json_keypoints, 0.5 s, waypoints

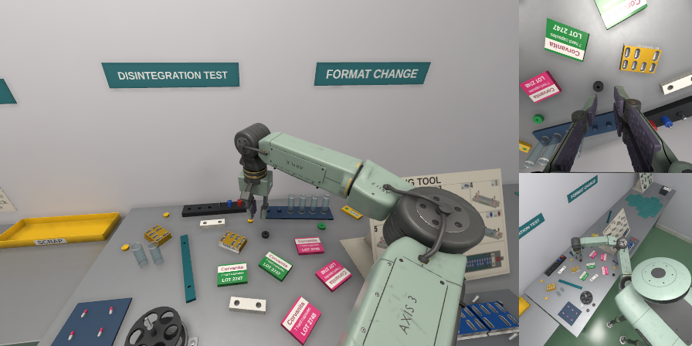R 733 100 124, 11 -3 -99, 18 98 -1, 24. Base. Camera 245 15 541, 86 14 -49, 16 -99 0
{"arm": {"points": [719.6, 103.4, 243.5, 728.9, 78.5, 124.4, 736.7, 122.1, 124.1]}, "base": [0.0, 0.0, 0.000]}

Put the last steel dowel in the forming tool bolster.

{"arm": {"points": [838.4, 270.8, 231.2, 858.1, 252.9, 112.1, 846.6, 295.7, 112.0]}, "base": [0.0, 0.2, 0.000]}
